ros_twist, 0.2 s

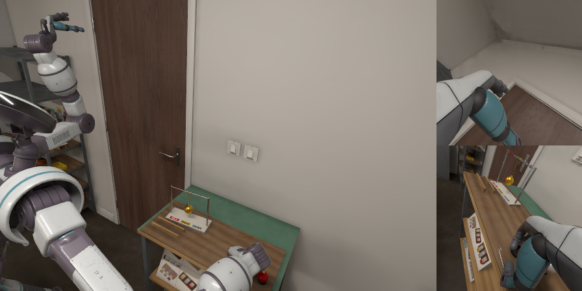R 535 -669 38, -5 5 -100, 66 75 1, 16, tips 24 33 133, 25 84 135, 9 54 93. L 591 453 986, 99 -5 12, 0 -92 -40, 119, tips 21 14 152, 30 -130 154, 6 -130 154. Base. Camera -165 -983 1016, 76 48 -43, 56 -82 7

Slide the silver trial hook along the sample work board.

right_twist: {linear: {x: -0.026, y: 0.023, z: -0.084}, angular: {x: 0.00, y: 0.00, z: 0.00}}
right_gripper: {position: 0.016}
right_thumb: {thumb_x: 0.000, thumb_y: 0.000, thumb_z: 0.000}
right_index: {index_x: 0.000, index_y: 0.000, index_z: 0.000}
right_middle: {middle_x: 0.000, middle_y: 0.000, middle_z: 0.000}
left_twist: {linear: {x: 0.000, y: 0.000, z: 0.000}, angular: {x: 0.00, y: 0.00, z: 0.00}}
left_gripper: {position: 0.119}
left_thumb: {thumb_x: 0.000, thumb_y: 0.000, thumb_z: 0.000}
left_index: {index_x: 0.000, index_y: 0.000, index_z: 0.000}
left_middle: {middle_x: 0.000, middle_y: 0.000, middle_z: 0.000}
cmd_vel: {linear: {x: 0.000, y: 0.000}, angular: {z: 0.00}}
